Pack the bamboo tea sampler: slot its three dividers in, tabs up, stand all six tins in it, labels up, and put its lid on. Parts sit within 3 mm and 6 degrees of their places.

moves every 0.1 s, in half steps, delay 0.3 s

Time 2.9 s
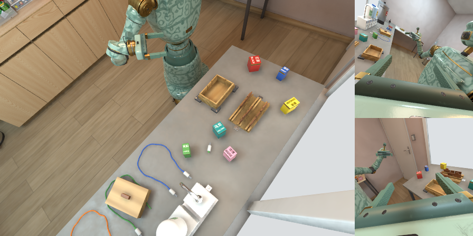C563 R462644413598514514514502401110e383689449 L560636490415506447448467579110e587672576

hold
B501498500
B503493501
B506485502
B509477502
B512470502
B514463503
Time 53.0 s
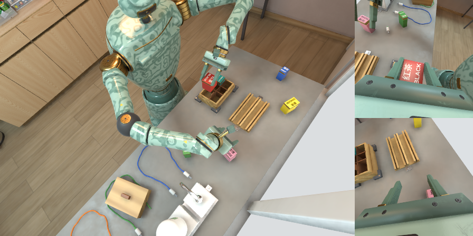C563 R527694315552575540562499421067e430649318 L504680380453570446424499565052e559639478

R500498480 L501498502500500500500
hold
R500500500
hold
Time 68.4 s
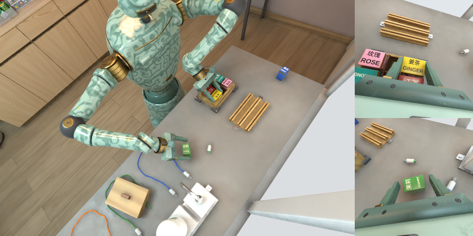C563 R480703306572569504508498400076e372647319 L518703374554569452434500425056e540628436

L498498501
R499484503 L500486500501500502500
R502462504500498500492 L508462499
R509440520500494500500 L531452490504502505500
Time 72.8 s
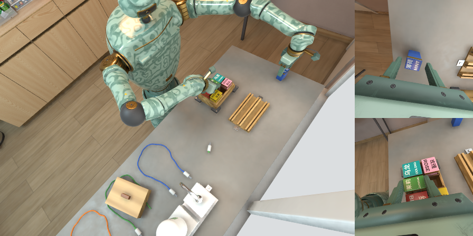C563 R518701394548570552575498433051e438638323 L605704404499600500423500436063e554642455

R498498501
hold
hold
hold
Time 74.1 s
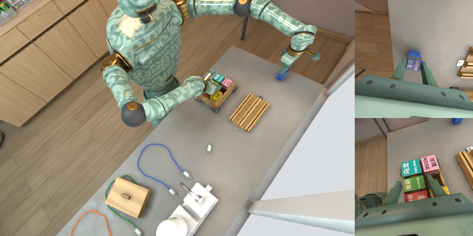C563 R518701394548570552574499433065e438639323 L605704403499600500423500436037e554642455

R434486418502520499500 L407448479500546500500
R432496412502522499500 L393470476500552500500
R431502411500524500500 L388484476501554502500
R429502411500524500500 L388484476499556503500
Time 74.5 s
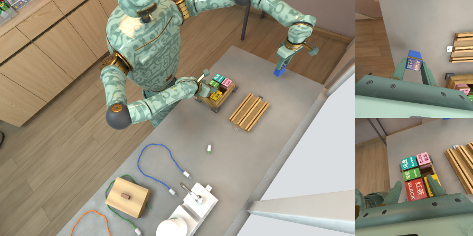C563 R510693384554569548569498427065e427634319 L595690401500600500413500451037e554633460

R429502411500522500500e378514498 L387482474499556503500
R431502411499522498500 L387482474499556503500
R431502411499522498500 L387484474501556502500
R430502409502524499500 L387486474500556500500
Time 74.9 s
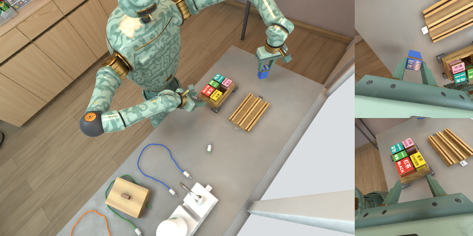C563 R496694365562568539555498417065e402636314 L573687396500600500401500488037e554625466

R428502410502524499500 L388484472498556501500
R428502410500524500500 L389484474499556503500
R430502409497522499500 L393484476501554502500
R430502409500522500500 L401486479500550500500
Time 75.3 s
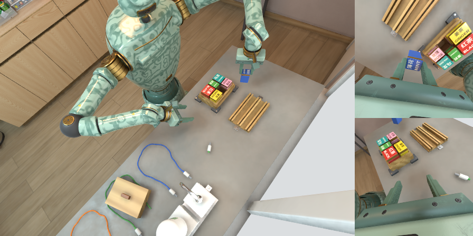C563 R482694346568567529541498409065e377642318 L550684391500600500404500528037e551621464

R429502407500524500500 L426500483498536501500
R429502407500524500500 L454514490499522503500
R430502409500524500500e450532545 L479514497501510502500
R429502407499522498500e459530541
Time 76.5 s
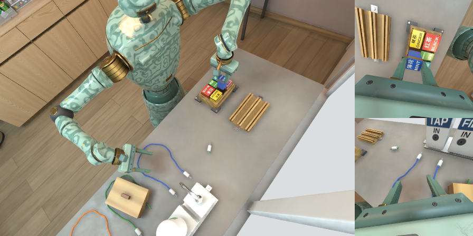C563 R437695289576565493492499400065e342660341 L524683385499600500425499566037e547618454

R429502411500522500500
R433500416498522501500
R447500432498518501500
R462500449500514500500
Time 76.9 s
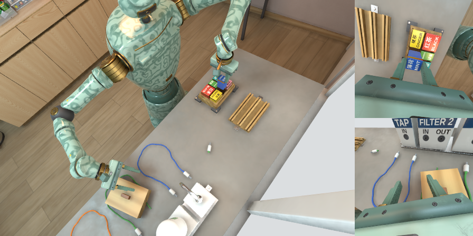C563 R422695270575564481476500403065e342661342 L524683385499600500425499566037e547618454

R479500472
hold
hold
hold
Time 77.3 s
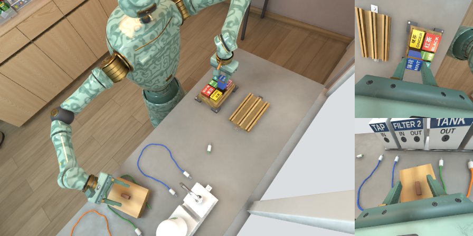C563 R412695257573563473465500406065e344659339 L524683385499600500425499566037e547618454

hold
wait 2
R501498502498500501472 L500512500
R501500502 L500524500
R498510501 L500532500
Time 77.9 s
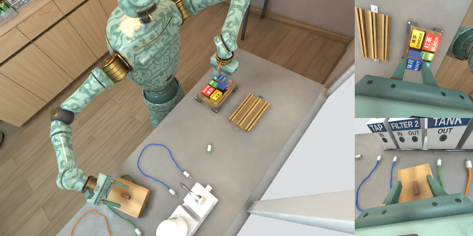C563 R412696256572563473465500406065e344659338 L524683385499600500425499566037e547618454

R498522501 L500530500e503508497
R499528503e501510502 L500526500
R499526503497502499500e499514503 L498522501
R498524501 L499524503
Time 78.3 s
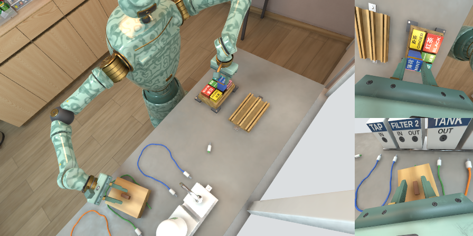C563 R412696256572564472465499406037e344659339 L525687385499600500425499566037e547621453

R499518503500500500500 L501522502
R499510503 L501528502
L500534500
L498532501
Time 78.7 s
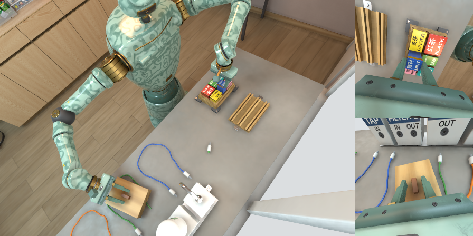C563 R412702256572563471464498407037e344661339 L524693385499600500425499566037e548623452

L498522501
L498512501
hold
hold
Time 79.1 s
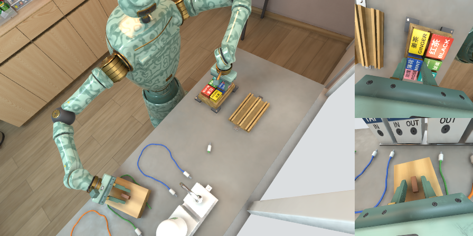C563 R412704256572563472464499407037e344661339 L525699385499600500425499566037e549626451

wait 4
R498500501500500500471 L500502500499498498515
hold
L500502500498500501500
hold
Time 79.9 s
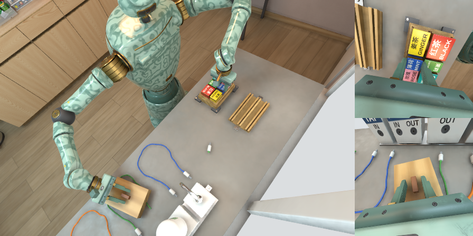C563 R412703256572563472464499407037e344661339 L524701385499600500425499566037e549627451

R503486503 L500492509496500502500
R507462506500498500494 L504474518494500505500
R523448527500494500500 L510462537484500514500
R545450556500486500500 L519468562473500523500
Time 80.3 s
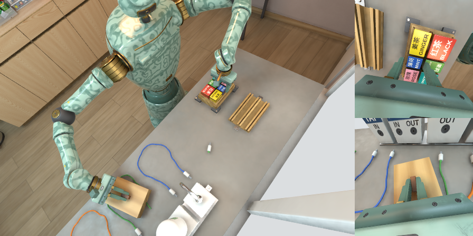C563 R412704256572563472464499407013e344661339 L525701385499600499425500566052e549627451

R564464578499480498500 L525480579464500532500
R575476587499476498500e493508510 L528482586461500535500
R576486590500476500500e497504503 L527480589461500535500
R576488590500476500500e500500500 L527478589461500535500
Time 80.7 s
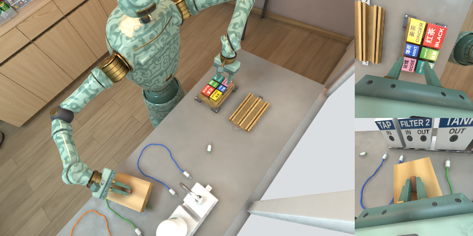C563 R418695264573564476470499404013e343660340 L527695394487598485425500566052e554628466

R575488591502476499500e504494494 L529478588461500535500
R575488591502476499500e508496490 L527480584462500533500
R575488591502476499500 L524482572469500528500
R574488589501476497500 L519484555477500522500
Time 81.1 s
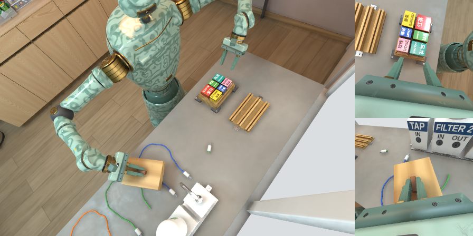C563 R434692282576564488487498401013e342660342 L533690412464583458425500566052e556641504

R574490589502474499500 L510490533486500513500
R574490589500476500500 L504496514494500507500
R574488589500476500500
R573488588501476497500
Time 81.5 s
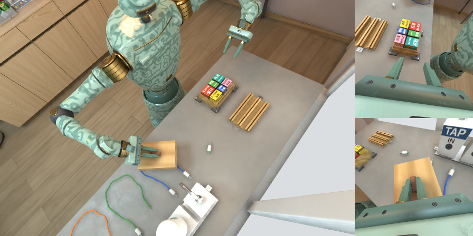C563 R449690301577563502504498400013e344658339 L538687426451565442424501565052e546649526

R573488588502476499500
R571488589500476500500
R572488590500476500500e569464453
R571488589502478499500e579456455
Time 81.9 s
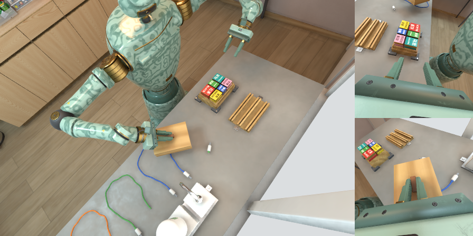C563 R465688320576564515521498402013e352653331 L538686427450563441424500565052e545650528

R571488589502478499500
R570488587499476498500
R572488586499476498500
R572488586500478500500
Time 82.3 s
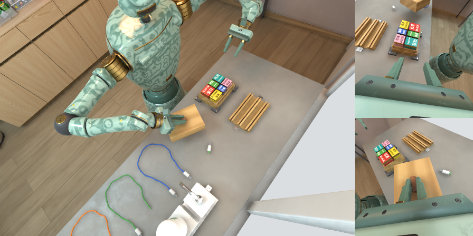C563 R480686339572564528537499407013e366646322 L538686427450564442424500565052e545650528

R573488588500478500500
R573488588500476500500e616472493
R572486586501476497500e616474504
R572488586501478497500e612484510
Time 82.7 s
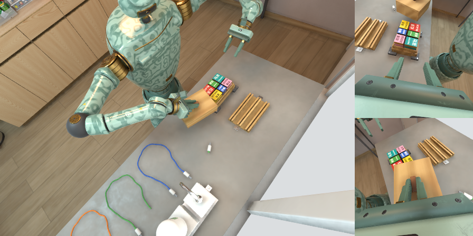C563 R495684357566564539552499415013e388638315 L538686426450564442424500565052e545650528

R571488584501478497500
R570488582500478500500
R559494567499482498500
R541508547499488498500
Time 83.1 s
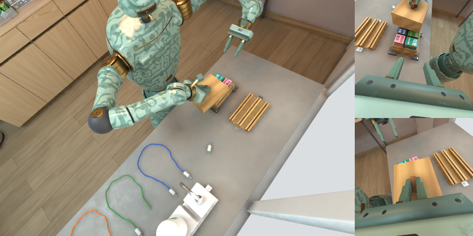C563 R510682376558564550566499425013e412633316 L538686427450564442424500565052e545650528

R522514523501494497500
R510508507
hold
hold
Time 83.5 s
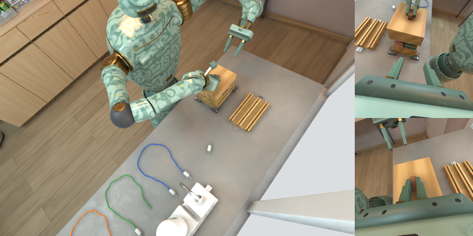C563 R521682389551564557575499434013e430635320 L538686427450564442424500565052e545650528

hold
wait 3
R498510501
R496522502
R497528503498500501500
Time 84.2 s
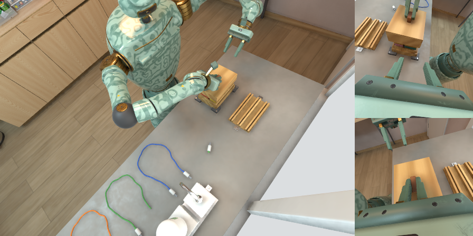C563 R521683389552564557575499434013e432636321 L538686427450564441424500565052e545650528

R497526503497500499500
R498522501
R498518501
R500518500
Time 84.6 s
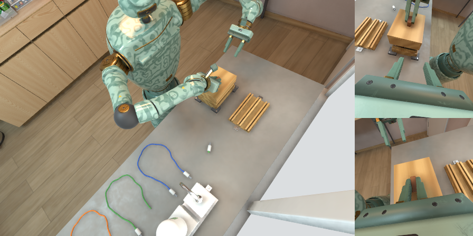C563 R521688390552564557575498434013e433637321 L538686426450564442424500565052e545650528

R498520501
R498520501
R498516501
R500508500
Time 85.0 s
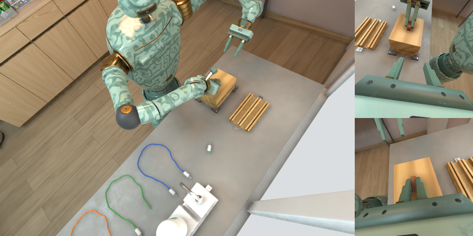C563 R521692390552564556575498434013e433639321 L538686427450564442424500565052e545650528

hold
hold
hold
hold
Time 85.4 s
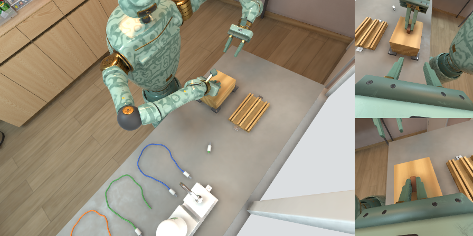C563 R521695390552564556575498434013e434641321 L538686427450564442424500565052e545650528

hold
hold
R498500501500500500514
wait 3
R499486498
R498460495500502500500e492472501
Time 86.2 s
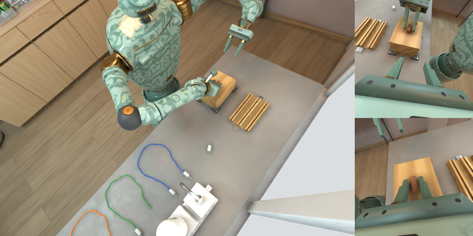C563 R521695390552564556575498434027e434641321 L538686427450564441424500565052e545650528

R493444479500512500500
R487446453500524500500
R483458433501534502500
R482468427501536502500
R483476438500532500500
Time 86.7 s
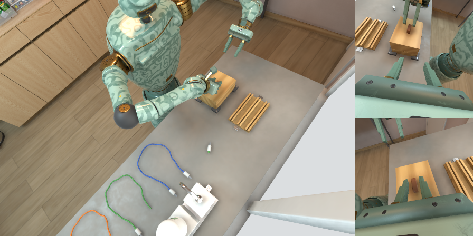C563 R521689388554564555573498431027e432636320 L538686427450563441424500565052e545650528

R487482451500526500500
R490490469500516500500
R496496486
hold
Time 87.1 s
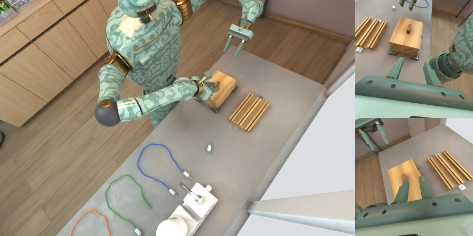C563 R517681374565564541554498416027e420626319 L538686426450563441424500565052e545650528

hold
hold
hold
hold
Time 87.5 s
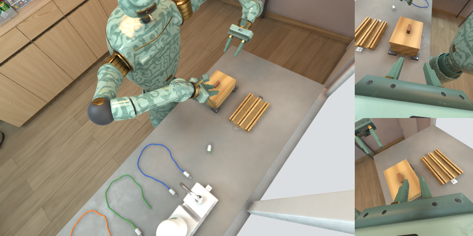C563 R516680370568564536548498412027e417623320 L538686426450564441424500565052e545650528

hold
hold
hold
hold
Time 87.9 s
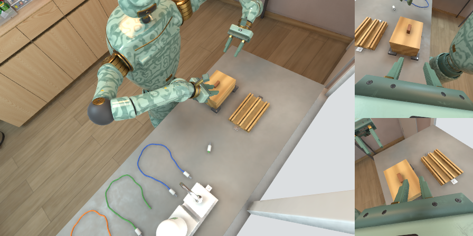C563 R516680370568564536548498412027e417623320 L538686426450564442424500565052e545650528

hold
hold
hold
hold
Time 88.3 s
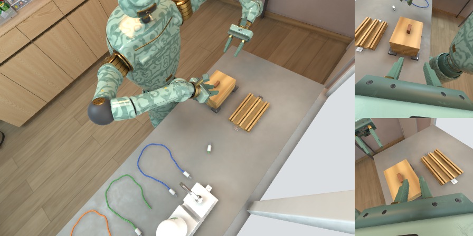C563 R516680370568564536548498412027e417623320 L538686427450564441424500565052e545650528

done
